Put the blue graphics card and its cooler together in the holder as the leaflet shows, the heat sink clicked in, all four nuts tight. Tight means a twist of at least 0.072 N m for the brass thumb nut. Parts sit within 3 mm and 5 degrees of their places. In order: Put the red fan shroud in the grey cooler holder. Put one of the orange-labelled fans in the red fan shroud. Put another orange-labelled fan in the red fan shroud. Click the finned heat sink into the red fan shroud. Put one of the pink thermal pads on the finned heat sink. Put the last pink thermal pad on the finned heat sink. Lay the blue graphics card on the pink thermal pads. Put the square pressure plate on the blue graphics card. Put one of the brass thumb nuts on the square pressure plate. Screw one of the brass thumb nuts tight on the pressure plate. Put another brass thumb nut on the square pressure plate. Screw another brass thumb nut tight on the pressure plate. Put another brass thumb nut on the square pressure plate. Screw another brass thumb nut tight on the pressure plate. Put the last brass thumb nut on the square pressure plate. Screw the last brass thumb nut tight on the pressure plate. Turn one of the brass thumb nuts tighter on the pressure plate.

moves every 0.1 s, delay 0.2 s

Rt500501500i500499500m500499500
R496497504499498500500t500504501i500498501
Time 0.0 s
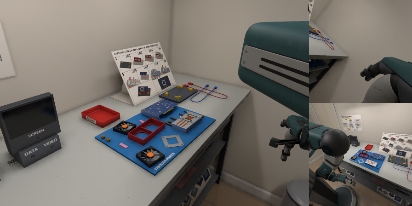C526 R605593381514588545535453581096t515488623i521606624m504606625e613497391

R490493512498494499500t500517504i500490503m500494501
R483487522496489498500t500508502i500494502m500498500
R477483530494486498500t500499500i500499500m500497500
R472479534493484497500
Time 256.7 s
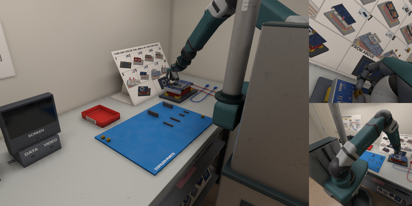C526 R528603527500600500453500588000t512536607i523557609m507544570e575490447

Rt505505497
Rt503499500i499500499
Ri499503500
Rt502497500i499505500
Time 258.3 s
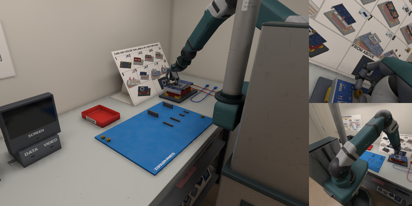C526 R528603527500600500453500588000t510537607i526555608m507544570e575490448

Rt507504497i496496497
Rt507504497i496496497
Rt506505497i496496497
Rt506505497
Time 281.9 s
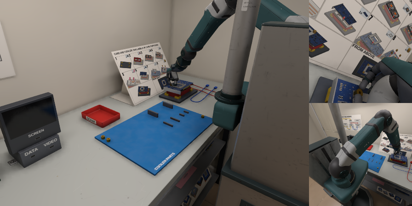C526 R528604527500600500453500588006t519532606i518562608m507544571e575490447

Rt491503500
Rt497504500i502495499
Rt502506499i497493498
Rt505507498i495492497
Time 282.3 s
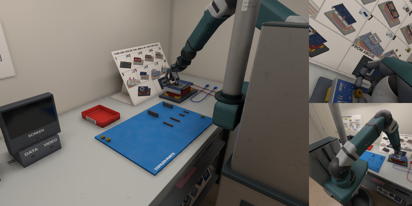C526 R528604527500600500453500588003t507534606i528559608m507544571e575491448

Rt505505499
Rt505504499i497496498
Ri497496498
Rt506503498i496496497
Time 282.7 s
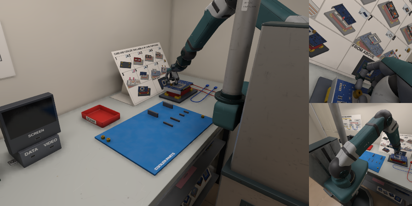C526 R528603527500600500453500588000t509537606i526555608m507544571e575490447

Rt507503497i496496497
Ri496496497
Rt507504497i497496497
Ri497495497
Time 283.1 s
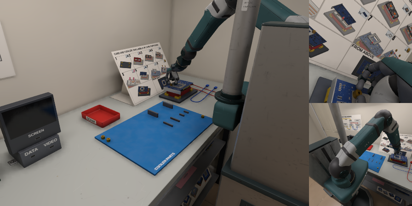C526 R528603527500600500453500588000t513535606i523557608m507544571e575490447

Rt506505497
Rt503499500i499501500
Rt502498500i499504500
Rt501497500i499505500
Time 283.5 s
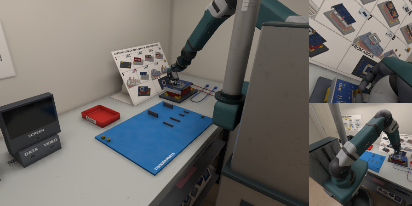C526 R528604527500600500453500588002t517534606i518558608m507544571e575490448

Rt499498500i502503500
Rt494499500i506501500
Rt490501500i510497500
Rt490502500i509496500
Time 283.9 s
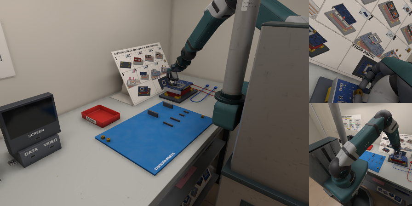C526 R528604527500600500453500588007t518532606i519562608m507544571e575491448

Rt494503499i504495499
Rt500506499i499494498
Rt504508499i495493498
Rt506506499i496494498
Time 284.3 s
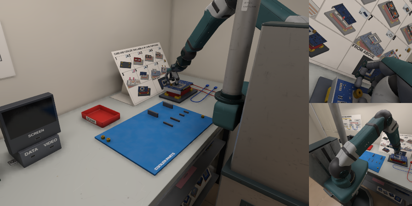C526 R528604527500600500453500588002t507534606i528558608m507544571e575491448

hold
Ri497496498
Rt506503498
Ri496496497
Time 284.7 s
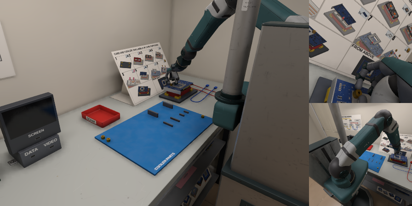C526 R528603527500600500453500588000t510537606i526556608m507544571e575490447

Rt507503498i496496497
Rt508504497i496496497
Ri496495497
Rt506505497
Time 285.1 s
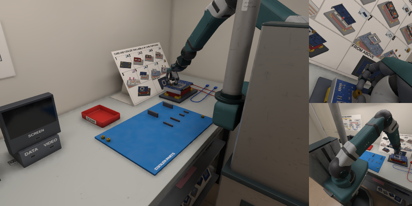C526 R528603527500600500453500588000t512535606i522557608m507544571e575490447

Rt504499500i499500500
Rt503498500i500503500
Rt503497500i500505500
Rt500497500
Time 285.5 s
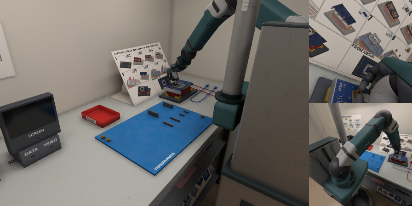C526 R528603527500600500453500588002t517534606i518558608m507544571e575490447

Rt496499500i504502500
Rt491501500i508499500
Rt489502500i510496499
Rt492503500i506495499
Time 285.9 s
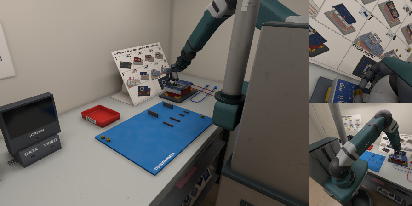C526 R528604527500600500453500588007t516532606i520563608m507544571e575491448

Rt498504500i501494499
Rt503507499i496493499
Rt505508498i495493498
Rt505505499
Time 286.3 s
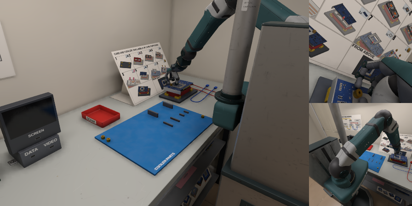C526 R528604527500600500453500588000t508535606i528557607m507544571e575491448

hold
Rt506503498i497496497
Rt507503498
Rt507503498i496496497
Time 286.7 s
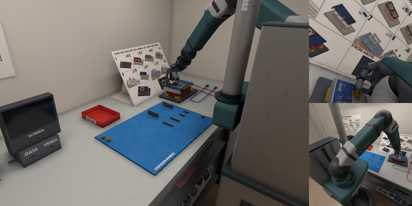C526 R528603527500600500453500588000t509538606i525556608m507544571e575490447

Rt508503497i496496497
Rt508503498
Rt508504498i498496498
hold
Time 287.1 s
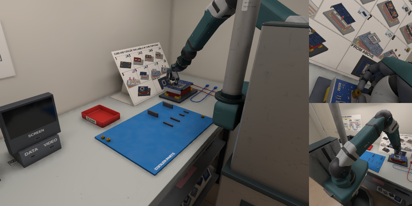C526 R528604528500600500453500588000t511536606i521557608m507544571e575490448

Rt507498500i499502501
Rt507497499i499505500
Rt505497499i499506500
Rt498498500i502504500
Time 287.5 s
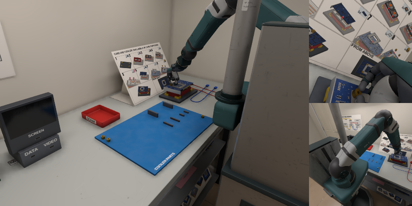C526 R528603528500600500453500588002t516534606i519558608m507544571e575490448

Rt493500500i507500500
Rt489501500i509497500
Rt490502500i508496500
Rt495503500i503495499
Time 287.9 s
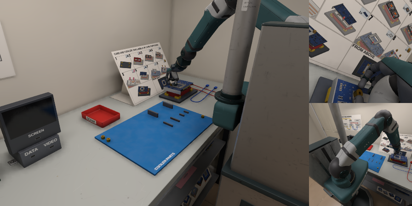C526 R528604527500600500453500588006t514532606i523562608m507544571e575491447

Rt502506500i499494499
Rt505508499i495492498
Rt506506499
Ri497496498
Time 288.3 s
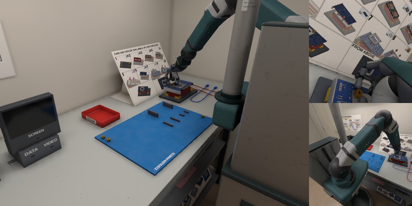C526 R528604527500600500453500588000t509537606i527556607m507544571e575491448

Rt505503498i497496497
Rt507503498i497496497
Ri496496497
Rt508503497i496496497
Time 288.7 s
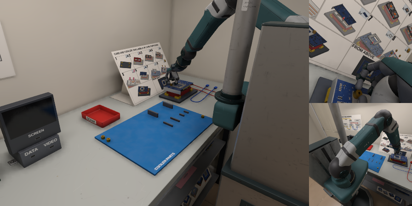C526 R528603527500600500453500588000t509537606i525556608m507544571e575490447

Rt508504497i496496497
Rt508504497
hold
hold
